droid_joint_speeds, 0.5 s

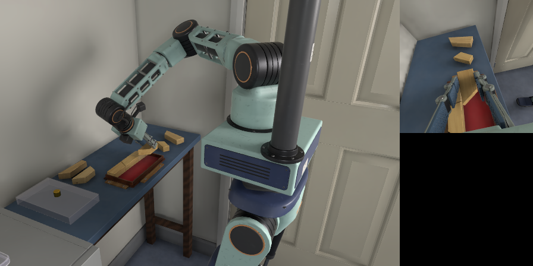R joints 35 85 57 109 67 -99 160, 483 -104 85, 10 -70 -71, -99 -14 -1, 38. Torso joints 445. Base. Camera -212 723 625, 44 -79 -42, -87 -50 2

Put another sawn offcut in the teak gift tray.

[-0.02, 0.05, -0.06, 0.05, -0.04, 0.00, 0.09, 0.80, 0.000, 0.000, 0.000, 0.000]
